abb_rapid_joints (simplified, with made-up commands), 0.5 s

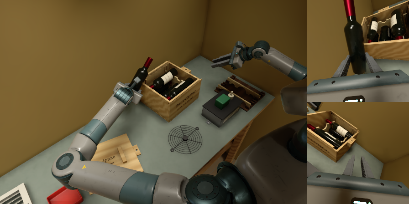R joints 45 56 -35 107 -114 59 -12, 726 -323 210, 68 39 -62, 64 -73 24, 24. L joints 69 46 -75 103 -131 43 6, 777 155 181, 69 -44 -58, -70 -60 -38, 58. Torso joints 775. Base. Camera -34 425 989, 61 -29 -73, -45 -90 -2
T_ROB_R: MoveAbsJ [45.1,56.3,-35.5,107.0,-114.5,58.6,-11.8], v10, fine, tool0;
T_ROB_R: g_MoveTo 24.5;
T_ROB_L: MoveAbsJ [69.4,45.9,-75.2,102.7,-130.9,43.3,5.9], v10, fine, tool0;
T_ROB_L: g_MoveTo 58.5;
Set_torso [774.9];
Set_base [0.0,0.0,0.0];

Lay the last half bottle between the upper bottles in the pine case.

T_ROB_R: MoveAbsJ [21.7,68.1,-26.6,118.7,-125.9,49.5,17.6], v300, fine, tool0;
T_ROB_L: MoveAbsJ [86.0,32.2,-80.1,89.9,-108.1,68.9,-6.2], v150, fine, tool0;
T_ROB_L: g_MoveTo 48.3;
